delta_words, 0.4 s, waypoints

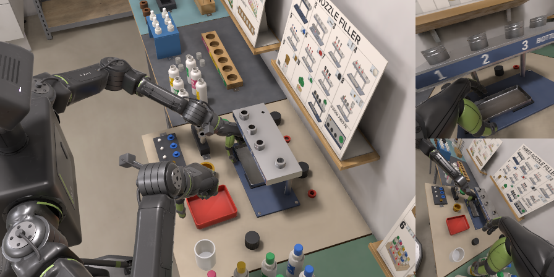R -75 834 577, 0 100 -1, 56 1 83, 72, tips 15 3 125, 24 90 126, 6 90 126, -10 40 66, -22 39 59. L 67 1116 939, 29 90 -33, -94 20 -28, 68, tips 15 -5 124, 23 -88 125, 6 -89 125, -10 -41 64, -22 -40 58. Base. Camera 1151, -4 74 67, 100 5 0

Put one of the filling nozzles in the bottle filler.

R right 0 open 1t500500500m500500500r500500500l501500500 L left 32 up 13 near 8 tipright 1 close 21t500487500i500512500m500512500r500501501l501501501 B500500500
